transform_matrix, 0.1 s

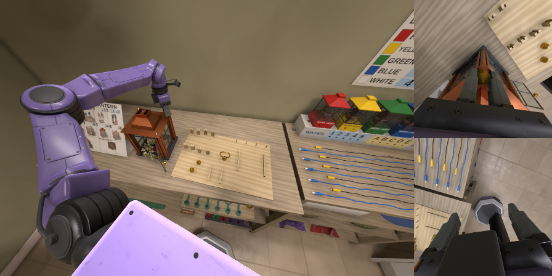R 463 -479 400, 0 0 -100, -71 -71 0, 94. L 538 472 226, 0 0 -100, -60 -80 0, 24. Base. Head 26 50. Camera 120 34 694, 58 28 -77, 44 -90 0
right matrix: 0.707 -0.707 0.002 0.463 -0.707 -0.707 -0.004 -0.479 0.004 0.001 -1.000 0.400; gripper: 0.094
left matrix: 0.797 -0.604 0.004 0.538 -0.604 -0.797 0.002 0.472 0.002 -0.004 -1.000 0.226; gripper: 0.024
base: 0.000 0.000 0.000
head: 0.455 0.873

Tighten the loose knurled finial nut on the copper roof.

right matrix: 0.707 -0.707 0.003 0.462 -0.707 -0.707 -0.003 -0.479 0.004 0.001 -1.000 0.400
left matrix: 0.290 -0.957 0.004 0.537 -0.957 -0.290 -0.001 0.473 0.002 -0.004 -1.000 0.226; gripper: 0.000
